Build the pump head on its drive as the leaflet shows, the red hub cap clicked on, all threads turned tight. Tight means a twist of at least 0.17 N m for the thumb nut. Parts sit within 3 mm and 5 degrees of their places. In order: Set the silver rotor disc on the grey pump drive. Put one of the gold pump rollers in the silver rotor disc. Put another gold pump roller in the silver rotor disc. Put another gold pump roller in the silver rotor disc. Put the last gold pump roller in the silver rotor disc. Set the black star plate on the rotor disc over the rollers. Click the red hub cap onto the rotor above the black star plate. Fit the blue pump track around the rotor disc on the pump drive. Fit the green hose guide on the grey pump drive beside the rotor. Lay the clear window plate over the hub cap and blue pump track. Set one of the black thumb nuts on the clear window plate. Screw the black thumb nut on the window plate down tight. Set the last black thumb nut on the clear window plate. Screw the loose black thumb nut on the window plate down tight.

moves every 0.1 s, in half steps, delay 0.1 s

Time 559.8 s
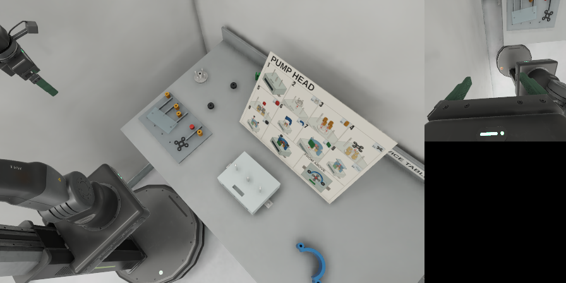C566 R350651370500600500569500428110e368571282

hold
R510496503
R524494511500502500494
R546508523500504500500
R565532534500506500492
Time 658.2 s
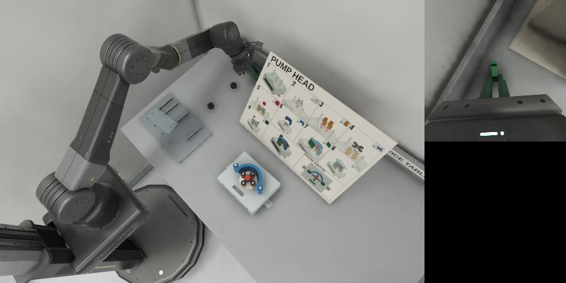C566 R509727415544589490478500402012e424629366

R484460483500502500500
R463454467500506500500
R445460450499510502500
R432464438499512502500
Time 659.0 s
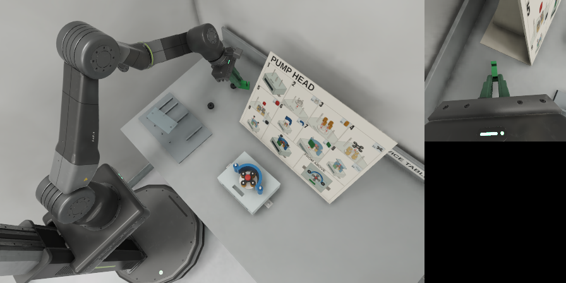C566 R490713397542590486468500405012e412606354

R465460406500512500500
R475460402499512502500
R481458400499514502500
R489458402500514500500
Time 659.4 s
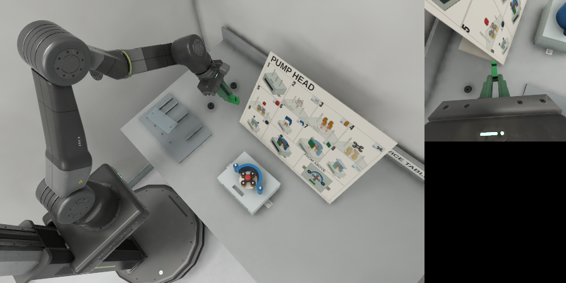C566 R482704377540590482459500409012e406592341

R496460400500514500500
R500460399498514501500
R502460399498512501500
R504460400498512499500
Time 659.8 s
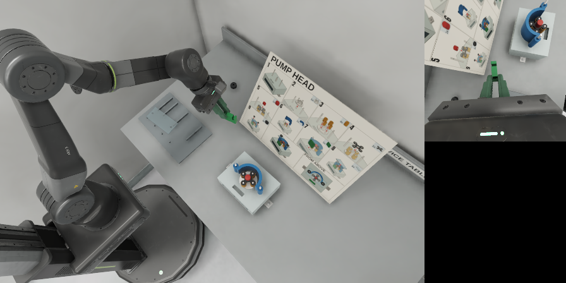C566 R481696355538590478450500413012e402584327

R507462398501514498500
R507468398500514500500
R507476396498512499500
R509490397498512499500
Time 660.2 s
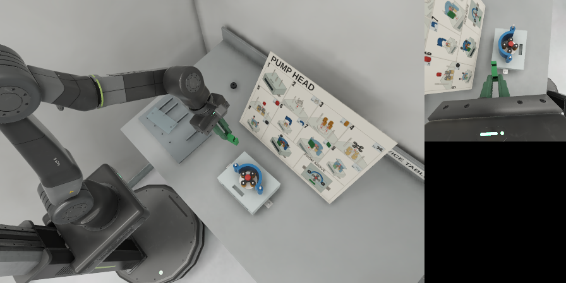C566 R483688333535590475442500419012e398578315

R508504401498512499500
R507522413498512499500
R505542427499512498500
R502564445499512498500
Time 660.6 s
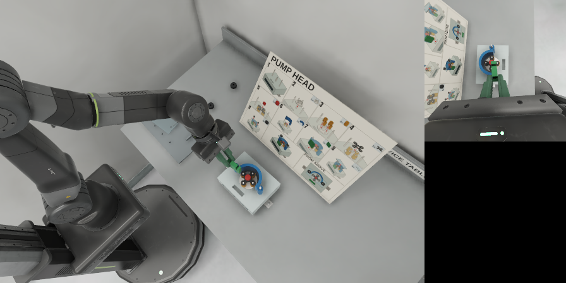C566 R485689312533590471435500424012e399577308

R502578463499510498500
R501572480499508498500
R498558491500506500500
R497534497
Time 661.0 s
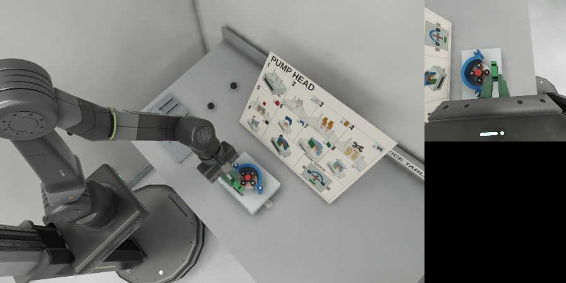C566 R486704303532589468429500429012e410582309

R498514499
hold
hold
hold
